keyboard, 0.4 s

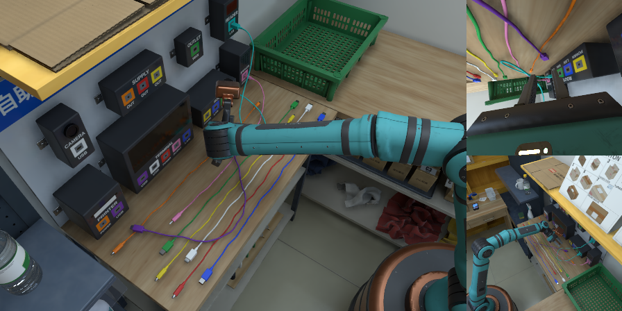R -4 834 796, 11 59 80, -99 0 13, 30. Camera 906, 0 78 63, 100 0 0

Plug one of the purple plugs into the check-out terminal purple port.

> a1 f1 w1
